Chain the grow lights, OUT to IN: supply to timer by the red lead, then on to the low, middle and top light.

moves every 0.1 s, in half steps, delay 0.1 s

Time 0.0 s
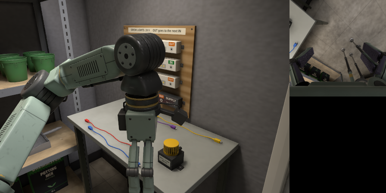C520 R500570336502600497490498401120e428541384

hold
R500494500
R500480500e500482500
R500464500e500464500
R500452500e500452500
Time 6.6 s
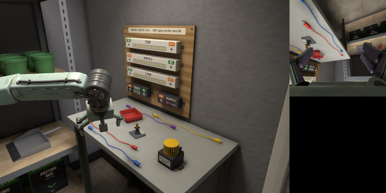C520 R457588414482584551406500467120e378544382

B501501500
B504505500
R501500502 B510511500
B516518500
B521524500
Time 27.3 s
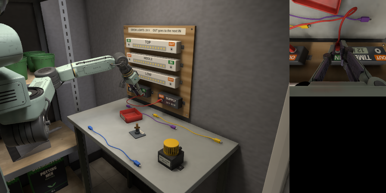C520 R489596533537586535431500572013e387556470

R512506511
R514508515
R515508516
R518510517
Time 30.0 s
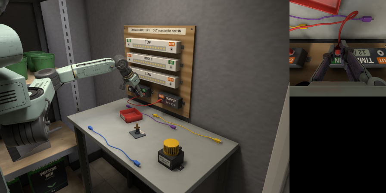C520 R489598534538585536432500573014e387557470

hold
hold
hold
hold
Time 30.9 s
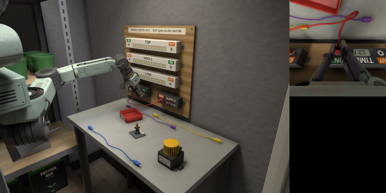C520 R489598534536587534432500573013e388557470

R506502506
R508504509
R511504510
R513506513
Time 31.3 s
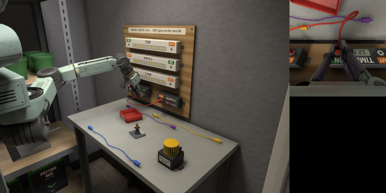C520 R489598534535587533432500573013e389557471

hold
R512506511
R505502504
R496500498
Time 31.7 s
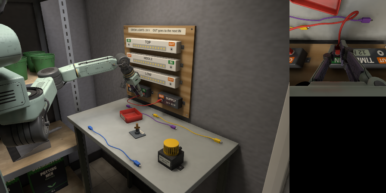C520 R489598534535588533431500573013e390557471

R495500496
hold
R498498497
hold
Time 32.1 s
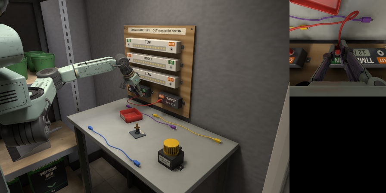C520 R489598534536587534431500573013e388557471

R498498497498500501515
hold
hold
hold
hold
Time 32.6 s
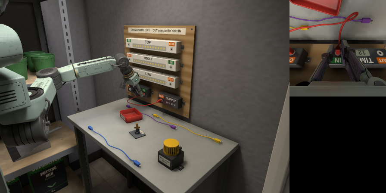C520 R489598534536587533431500573023e388557471

hold
R497496499
R489478490
R481458481500498500500e476472489
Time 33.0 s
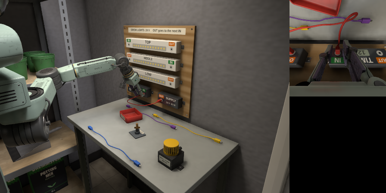C520 R489597533536587533431500573028e388557470

R467452467502486499500e463462483
R455462455500474500500e455460479
R442488447500460500500e448464474
R436508441497452499500e449468473
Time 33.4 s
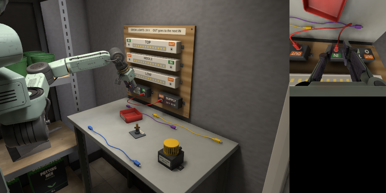C520 R481589526531587538423500563028e381550467

R427524435496446500500e451474472
R422530434496442500500e454478473
R419534429494442499500e456480471
R418532427493444497500e455484470
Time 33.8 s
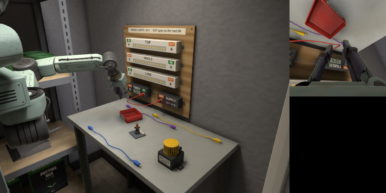C520 R465593512515587546404501528028e370544461

R416532425493444497500e457488470
R416530425493444497500e462488470
R415526424497442499500e467482471
R421522425498440501500e478480476
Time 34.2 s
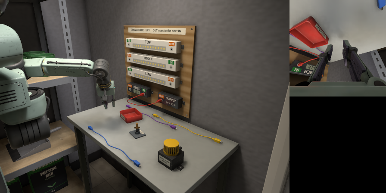C520 R448600496498589546401505488028e360541454

R428516425500440504500e492474484
R436510429502442506500e505472490
R448512438502446511500e518474503
R462520451502456511500e525482510
